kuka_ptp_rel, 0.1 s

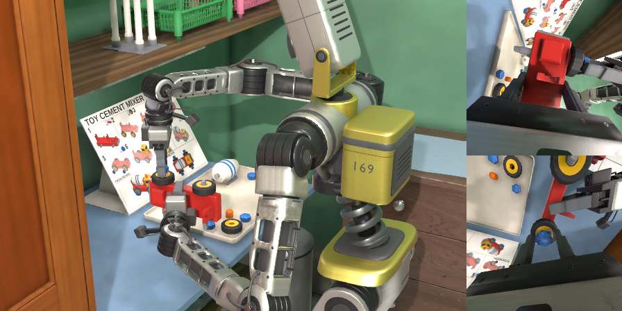R joints 92 -4 -84 68 -91 97 -139, 456 82 221, 1 -1 -100, -51 86 -1, 41. L joints -10 27 -9 116 -76 42 15, 403 87 148, 50 -87 0, 0 0 100, 70. Torso joints 391. Base. Camera -505 1361 913, 47 -79 -38, -86 -50 -1

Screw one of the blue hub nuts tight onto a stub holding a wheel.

R: GRIP(26.5)
L: GRIP(59.6)
